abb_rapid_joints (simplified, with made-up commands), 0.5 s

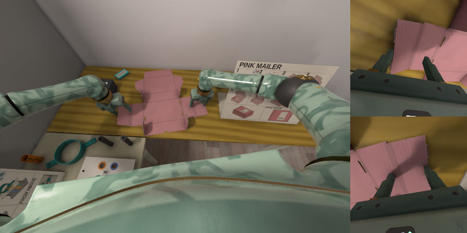R joints 67 35 -89 81 93 -82 72, 490 -198 796, 1 4 -100, 1 -100 -4, 71. L joints 75 45 -97 88 103 -70 64, 480 228 833, 0 -20 -98, 2 -98 20, 72. Torso joints 361. Base. Head -8 62. Camera 120 -7 1379, 47 -7 -88, -14 -99 0
T_ROB_R: MoveAbsJ [66.6,34.7,-89.2,80.9,92.5,-81.6,72.4], v10, fine, tool0;
T_ROB_R: g_MoveTo 70.7;
T_ROB_L: MoveAbsJ [74.9,45.1,-97.1,88.4,103.0,-70.5,64.2], v10, fine, tool0;
T_ROB_L: g_MoveTo 71.6;
Set_torso [361.3];
Set_base [0.0,0.0,0.0];
Set_head [-8.1,61.9];

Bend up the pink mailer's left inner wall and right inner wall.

T_ROB_R: MoveAbsJ [65.7,34.3,-88.6,79.6,92.8,-79.9,70.3], v20, fine, tool0;
T_ROB_R: g_MoveTo 70.5;
T_ROB_L: MoveAbsJ [73.5,44.8,-93.1,89.2,110.8,-63.3,56.6], v150, fine, tool0;
T_ROB_L: g_MoveTo 70.3;
Set_torso [360.4];
Set_base [-0.1,0.1,0.0];
